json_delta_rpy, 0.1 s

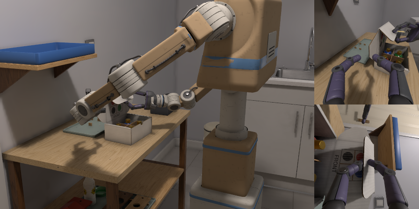R 507 -9 180, 77 63 12, -15 -1 99, 0, tips 0 -8 146, 0 9 146. L 546 184 172, 48 -84 -25, -87 -49 0, 27, tips 0 22 146, 0 -22 147. Base. Camera -294 1259 574, 43 -86 -27, -89 -45 0

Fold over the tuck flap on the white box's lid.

{"right": {"thumb": {"thumb_x": 0.0, "thumb_y": -3.7, "thumb_z": 0.7}, "index": {"index_x": 0.0, "index_y": 4.7, "index_z": 1.2}}}
